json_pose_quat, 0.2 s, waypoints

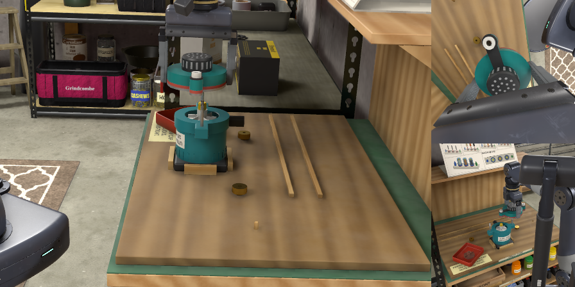R 377 273 204, -1 -1 -100, -83 -55 1, 104. Camera 1040 -715 525, -50 79 -35, 84 54 3
{"arm": {"position": [0.377, 0.273, 0.204], "rotation": [0.006, 0.880, -0.474, 0.000], "gripper": 0.104}}

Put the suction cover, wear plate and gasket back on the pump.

{"arm": {"position": [0.361, 0.311, 0.202], "rotation": [0.004, 0.880, -0.474, -0.002], "gripper": 0.090}}
